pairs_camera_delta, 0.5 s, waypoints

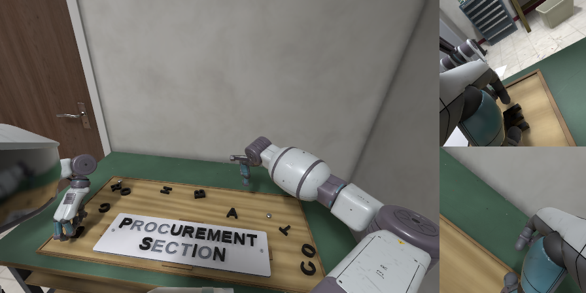R 114 158 951, -5 89 46, -2 -46 89, 26, tips 24 26 134, 25 91 135, 9 54 93. L -556 322 767, -4 89 45, -3 -45 89, 28, tips 24 -24 133, 25 -92 135, 9 -54 92. Base. Camera 689, 5 -89 -46

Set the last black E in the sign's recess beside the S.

R: position x=+0 y=-1 z=-1 rotation rx=+0.2 ry=+0.7 rz=+0.6 grip=+1 thumb thumb_x=+0 thumb_y=-1 thumb_z=+0 index index_x=+0 index_y=+0 index_z=+0 middle middle_x=+0 middle_y=+0 middle_z=+0 | L: position x=+0 y=+9 z=+5 rotation rx=-0.1 ry=-0.1 rz=+0.1 grip=+1 thumb thumb_x=+0 thumb_y=+1 thumb_z=+0 index index_x=+0 index_y=+0 index_z=+0 middle middle_x=+0 middle_y=+0 middle_z=+0 | base forward=+0 left=+0 turn_left=+0.0
